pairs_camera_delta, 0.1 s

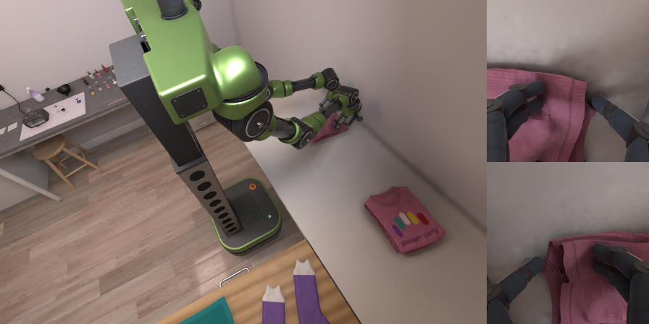R 544 -199 1208, 4 57 82, -93 32 -19, 58, tips 0 -38 146, 12 37 146, -12 37 146. L 492 -303 1285, 3 57 82, 93 -32 19, 58, tips 0 38 146, 12 -37 147, -12 -37 147. Base. Camera 1009, -15 -53 -83

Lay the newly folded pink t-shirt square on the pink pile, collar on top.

R: position x=+1 y=+4 z=+6 rotation rx=+0.2 ry=-0.1 rz=-0.2 grip=+1 thumb thumb_x=+0 thumb_y=+0 thumb_z=+0 index index_x=+0 index_y=+0 index_z=+0 middle middle_x=+0 middle_y=+0 middle_z=+0 | L: position x=+1 y=+3 z=+5 rotation rx=+0.0 ry=+0.1 rz=+0.0 grip=+1 thumb thumb_x=+0 thumb_y=+0 thumb_z=+0 index index_x=+0 index_y=+0 index_z=+0 middle middle_x=+0 middle_y=+0 middle_z=+0 | base forward=+0 left=+0 turn_left=+0.0
